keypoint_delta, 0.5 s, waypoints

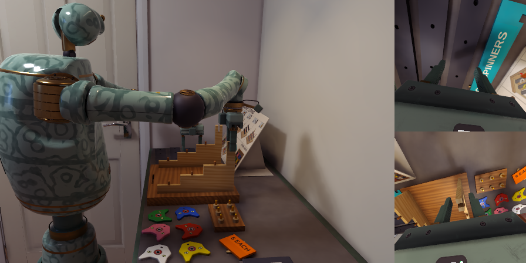R 122 297 995, 0 100 0, 10 0 -99, 40. L -19 444 1433, 0 100 0, 99 0 11, 69. Base. Camera 504, 0 24 97, 100 -2 0

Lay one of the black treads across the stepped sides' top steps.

R499519499501499501501499501 L500503500500499501500500501 B500500500
